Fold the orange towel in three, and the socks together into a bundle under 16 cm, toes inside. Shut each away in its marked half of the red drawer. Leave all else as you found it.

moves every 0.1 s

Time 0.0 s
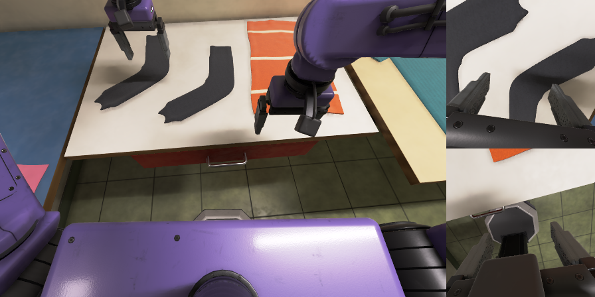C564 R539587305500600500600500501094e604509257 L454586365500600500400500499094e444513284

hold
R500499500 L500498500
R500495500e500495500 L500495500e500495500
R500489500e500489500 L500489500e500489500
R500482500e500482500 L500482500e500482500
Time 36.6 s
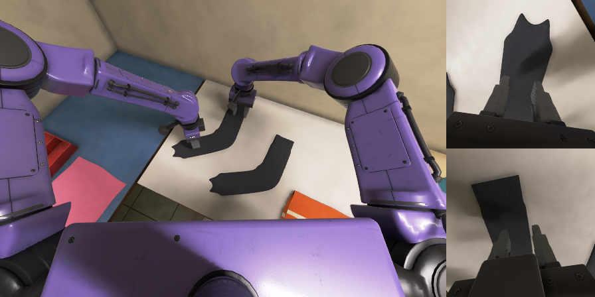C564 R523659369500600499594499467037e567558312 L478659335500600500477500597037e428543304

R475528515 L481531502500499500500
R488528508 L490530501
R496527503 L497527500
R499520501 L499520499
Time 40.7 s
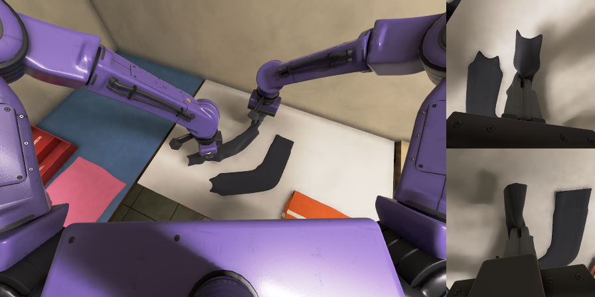C564 R542644347499600501592501461004e584535301 L496644312499600500483500599004e437530299

R549502446499504499500 L544501454500504499500
R550502446499504499500 L544502453500504499500
R550502446499504500500 L544501454500504499500
R548504448499504500500e532483468 L542503455499504500500
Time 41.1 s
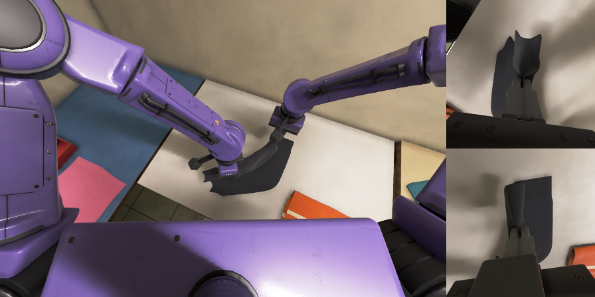C564 R558645330500600501590501457004e596527291 L510645297500600501487499599004e452527297

R540511457499504500500e524492478 L535510464499504500500
R529519471e512502493 L525519477
R511529494499502499500e497512513 L508528498500502499500
R495534513e486522528 L493534516
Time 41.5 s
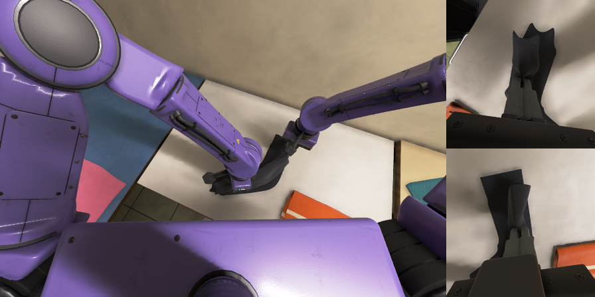C563 R566650321499600500589501455004e601526288 L517650291499600500490500600004e464530297

R487537521e480527533 L486537522500501499500
R487538518e480528530 L487538519e500529516
R493536510e483525524 L493536510e500532516
R498532503e487521518 L498532503e499532515
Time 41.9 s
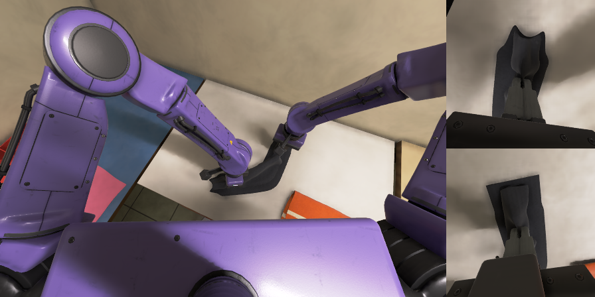C564 R564662326500600499589499454004e595535297 L514662296500600499491501600004e465539301

R500522500 L500522499e500523510
hold
hold
hold
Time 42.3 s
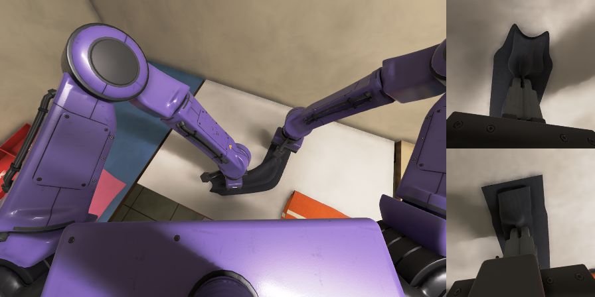C564 R563668327500600500589500454004e593538300 L514667296500600500491500600004e465545303

hold
L500500500
hold
R500500500500500500540 L500500500500500500538
R500499500500500500540 L500499500
